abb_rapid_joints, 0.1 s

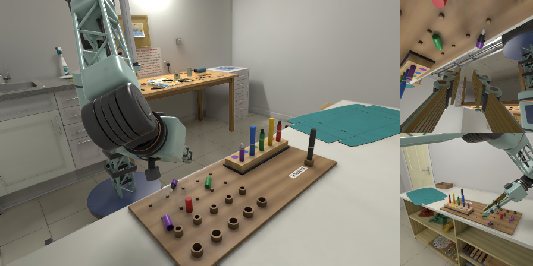R joints 17 78 46 27 100 29, 882 -108 108, -47 62 -63, -80 -60 0, 27. Torso joints 227. Base. Camera 1399 -447 440, -72 58 -39, 64 76 -5
MoveAbsJ [17.4,77.8,46.3,27.1,99.6,29.4], vmax, fine, tool0;
g_MoveTo 26.6;
Set_torso [227.5];
Set_base [0.0,0.0,0.0];

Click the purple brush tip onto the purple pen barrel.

MoveAbsJ [18.9,81.8,41.1,27.1,103.6,28.5], vmax, fine, tool0;
g_MoveTo 26.5;
Set_base [0.0,-0.1,0.0];
